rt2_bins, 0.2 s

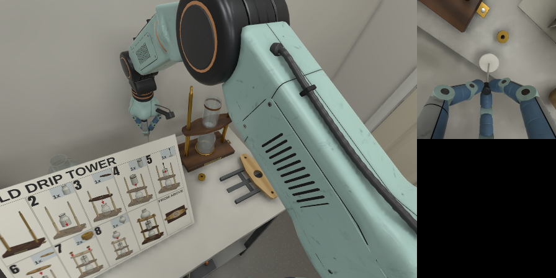R 636 58 139, 9 -2 -100, -11 99 -3, 8, tips 0 -13 146, 11 6 146, -9 5 147. Base. Camera 118 194 657, 54 -43 -72, -51 -85 13

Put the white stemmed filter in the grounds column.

0 123 119 160 128 132 116 255 128 128 128 128 128 128 128 128 128 128 128 128
